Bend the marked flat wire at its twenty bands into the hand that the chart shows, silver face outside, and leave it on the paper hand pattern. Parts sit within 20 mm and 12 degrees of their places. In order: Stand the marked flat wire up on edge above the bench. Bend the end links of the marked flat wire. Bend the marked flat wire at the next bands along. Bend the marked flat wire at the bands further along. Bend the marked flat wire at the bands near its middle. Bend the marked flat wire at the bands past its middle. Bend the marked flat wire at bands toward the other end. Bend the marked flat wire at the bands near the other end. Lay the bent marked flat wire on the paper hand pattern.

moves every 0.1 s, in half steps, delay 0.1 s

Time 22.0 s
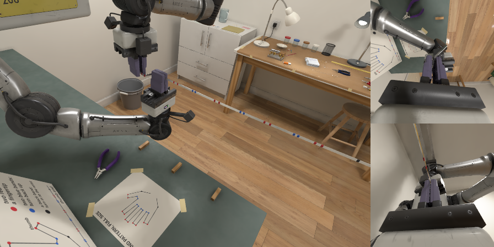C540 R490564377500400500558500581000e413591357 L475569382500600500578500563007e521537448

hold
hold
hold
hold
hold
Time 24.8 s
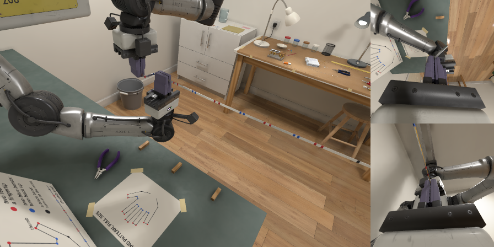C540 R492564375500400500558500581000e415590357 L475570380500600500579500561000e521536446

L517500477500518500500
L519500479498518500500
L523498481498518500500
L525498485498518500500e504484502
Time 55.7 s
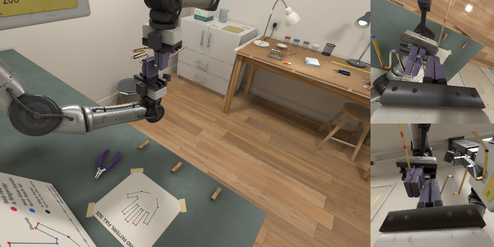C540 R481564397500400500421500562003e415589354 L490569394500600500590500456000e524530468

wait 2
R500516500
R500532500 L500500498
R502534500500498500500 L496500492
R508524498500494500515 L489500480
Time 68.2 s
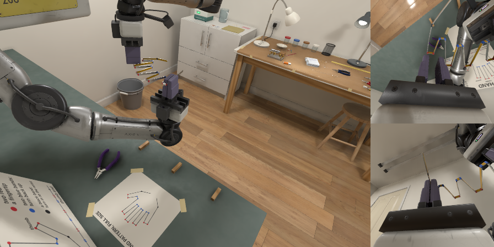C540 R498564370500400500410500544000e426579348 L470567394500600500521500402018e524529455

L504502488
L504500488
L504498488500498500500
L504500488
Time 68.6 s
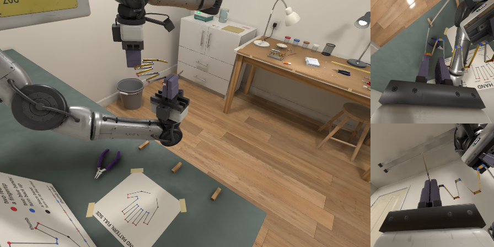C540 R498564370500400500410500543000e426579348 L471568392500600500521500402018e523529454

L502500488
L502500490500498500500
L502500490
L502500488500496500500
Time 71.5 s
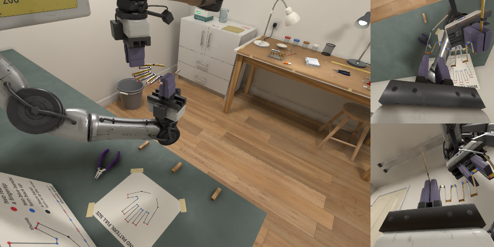C540 R495564371500400500410500543000e424581346 L474562382500600500551500414018e523526446

R466500511e475512477 L531502517500460500500
R466500509e475512481 L531500517500460500500
R467502513e473514483 L531500517502460500500
R467502513e475514485 L531500517502462500500
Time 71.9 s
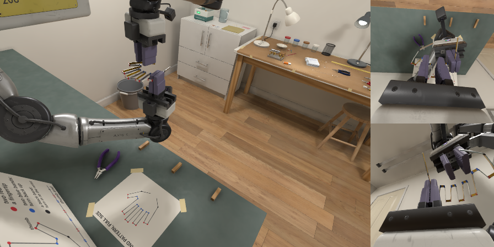C540 R488564373500400500410500543000e418584342 L481562386500600500574500433018e524526453

R468500511e475512487 L531502515500462500500
R472500509 L527506513500468500500
R480500507 L518512509500478500500
R490500502 L508510506500488500500
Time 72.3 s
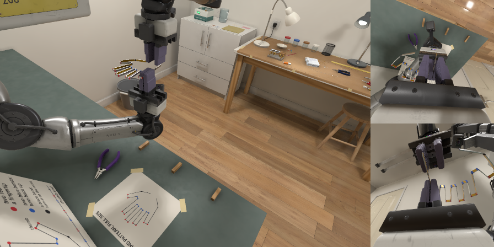C540 R482564376500400500410500543000e413586339 L487563389500600500588500453018e524526460

hold
hold
hold
L500514500
L500526500500500500482
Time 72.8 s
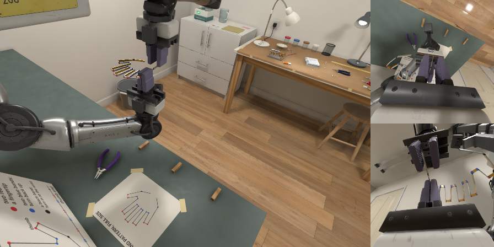C540 R481564376500400500410500544000e412587339 L487564389500600500590500456018e524527461

L500522500
hold
hold
hold
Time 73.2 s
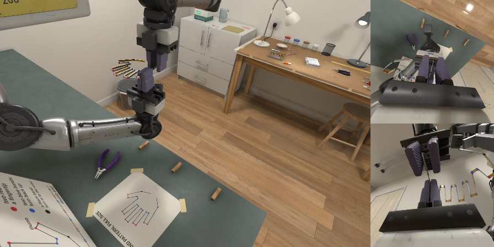C540 R481564376500400500410500544000e412587339 L487568389500600500590500456018e524529462

hold
hold
L500500500500490500500
L500500500500480500500
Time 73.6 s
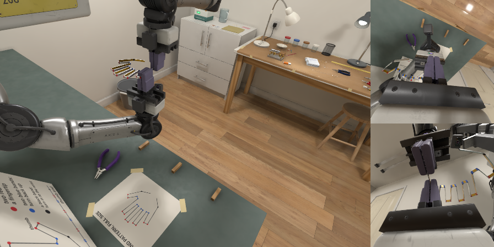C540 R481564376500400500410500544000e412587339 L487568389500600500590500456000e524529462

L498500500500472500500
L496498502500466500500
L496500502500464498500
L496500500500464498500
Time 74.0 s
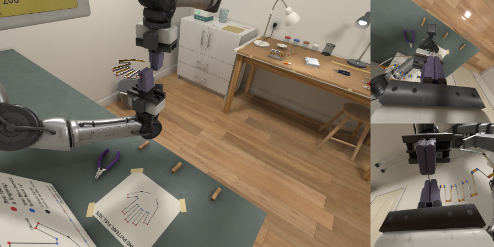C540 R481564376500400500410500544000e412587339 L487568389499600500596501473000e524530462

L494500500500464500500
L494500500500464500500
L494500500500464500500
L494500498500466500500
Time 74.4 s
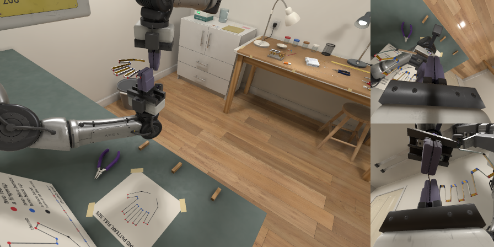C540 R481564376500400500410500544000e412587339 L485568389500600500600500499000e524531461

L496500498500470500500
L496500498500476500500
L496500500
R498500502498500500510 L496500500500496500500
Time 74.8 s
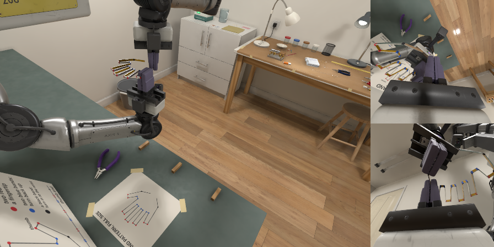C540 R481564376500400500410500544000e412587339 L484568389500600500598500520000e523532460

R500500502498500500506
R500500500
hold
hold
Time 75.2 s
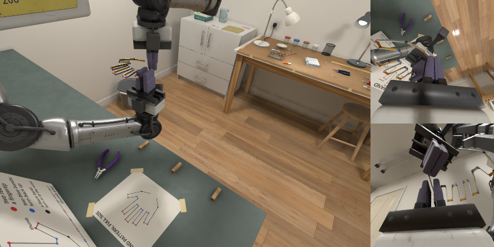C540 R481564376500400500410500543010e412587339 L484568389500600500598500522000e523532460

hold
hold
hold
hold
R500518500
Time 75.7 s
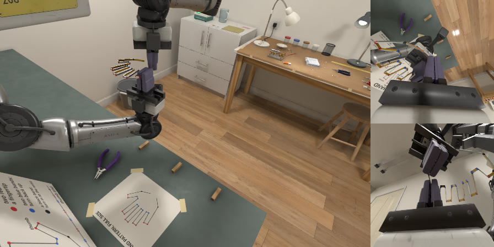C540 R481564376500400500410500544003e412587338 L484568389500600500598500522000e523532460

R500538500
R500550502
R500548502 L500498498
R500530500 L503496486e502490488
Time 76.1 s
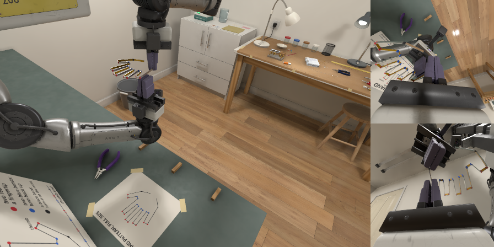C540 R481570376500400501410500544003e412588342 L484568389500600500598500522000e523532460

R496512502 L507492468
R484508511e480516513 L515490435
R469514523 L518492409
R446518542 L518502399
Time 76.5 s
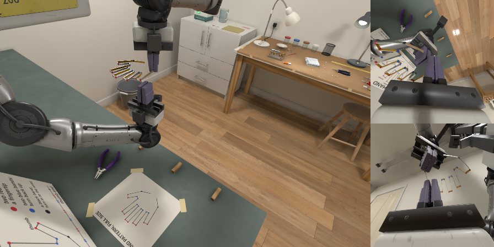C540 R480574376500400501410500544003e411589345 L485567385500600500598500521000e523530454

R428516557 L518512401
R419512567 L514524411
R417508569 L511536423
R421504567e450522510 L511554429
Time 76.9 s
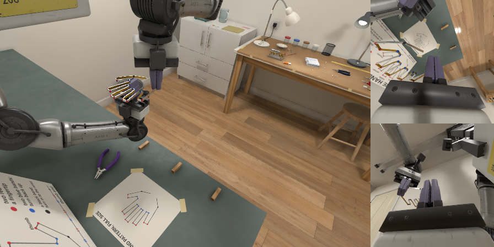C540 R466578388500400500410500544003e401596347 L489569362500600501598500522000e520531437

R428502561e458518510 L511568433
R452500540e472512507 L510584440
R477500519e488506504 L508596450
L506602460
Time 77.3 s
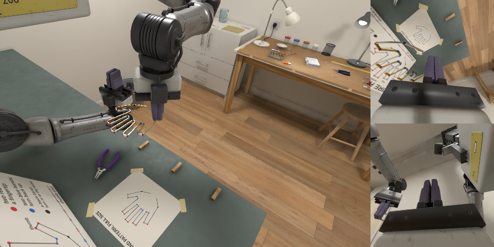C540 R452578400500400500410500543003e392600350 L491582348500600501598500522000e514537426

L505606470
L503610478
L501612484e469546483
R500498500 L502610488
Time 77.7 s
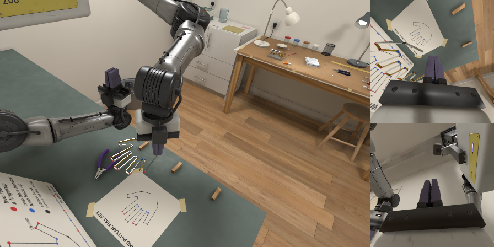C540 R451578400500400500410500544003e392600350 L492604341500600501598500522000e508547421

L502610492
R500500500 L502612496
L500614498
L500612498
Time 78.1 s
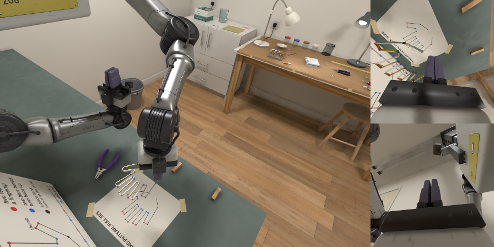C540 R451578400500400500410500544003e392600349 L493627339500600501598500522000e500557417

L500608498
L500594500
L500574502
L500550502
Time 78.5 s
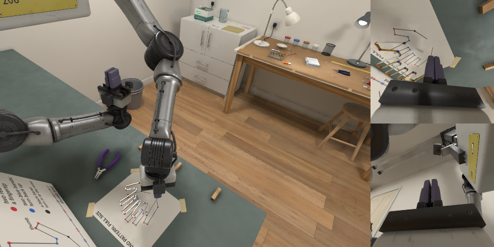C540 R451578400500400500410500544003e392600349 L493649339500600501598500522000e488567412

L500532502
L500522500
L500518500
L500516498
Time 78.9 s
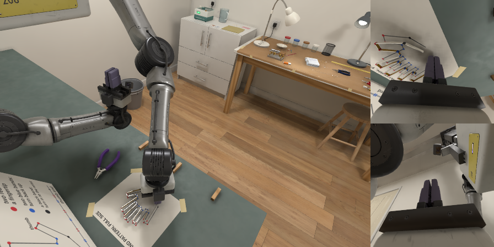C540 R451578400500400500410500544003e392600349 L493657339500600500598500522000e482570409

L500512500
L500508500
hold
L500506500
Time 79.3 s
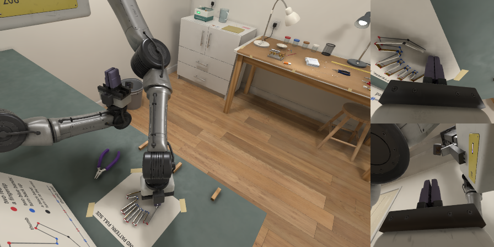C540 R451578400500400500410500544003e392600349 L493659339500600500598500522000e480571408

hold
hold
L500500498
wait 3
L500500502
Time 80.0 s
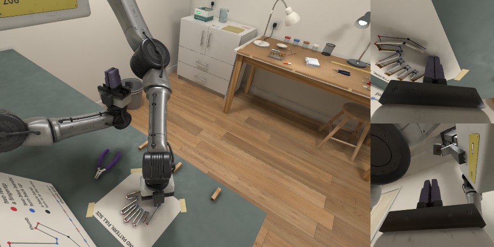C540 R451578400500400500410500544003e392600349 L493659338500600500598500522000e480571407

L500500502500500500510
L500500502500500500509
L500500500
hold
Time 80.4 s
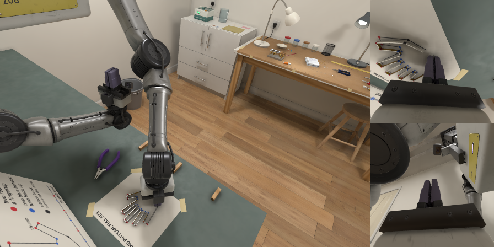C540 R451578400500400500410500544003e392600349 L493659339500600500598500522006e480571408

L498498498
L500492500
L502484502
L502470504
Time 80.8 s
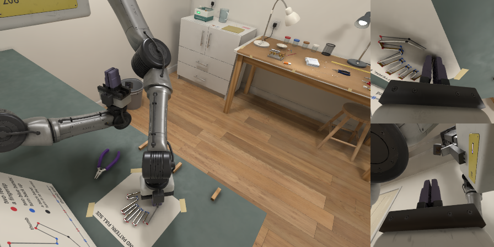C540 R451578400500400500410500544003e392600349 L493658339500600500598500522008e480570408

L502454504500500500522
L502434508
L503420518
L505416530e568466551
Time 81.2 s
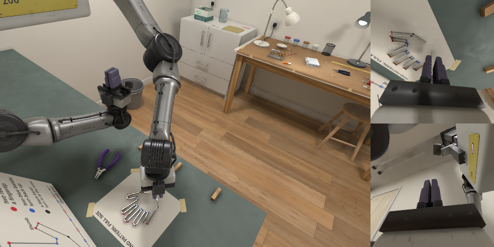C540 R451578400500400500410500544003e392600349 L493647340500600500598500522013e489568414

L508422544
L510432556
L510444560
L508464550
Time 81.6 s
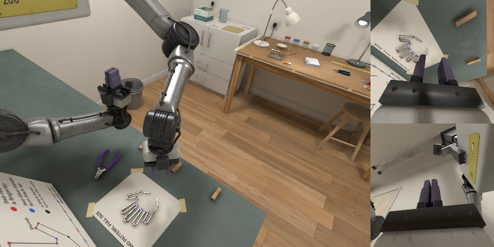C540 R451578400500400500410500544003e392600349 L494632348501600500598499522030e502561426

L505482532
L503494514
hold
hold
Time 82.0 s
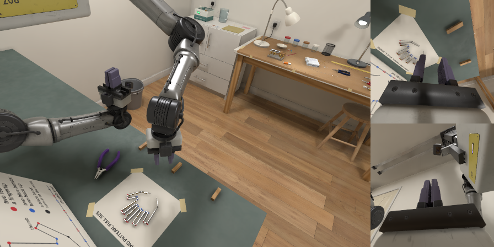C540 R451578400500400500410500544003e392600349 L496627355500600500598500522030e507559433

hold
hold
hold
hold
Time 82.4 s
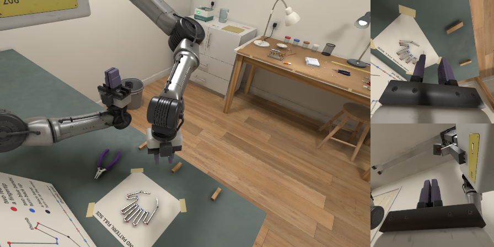C540 R451578400500400500410500544003e392600349 L496627355500600500598500522030e507559433

hold
hold
hold
hold
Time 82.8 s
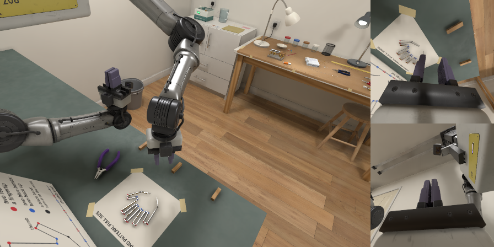C540 R451578400500400500410500544003e392600349 L496627355500600500598500522030e507559433

done
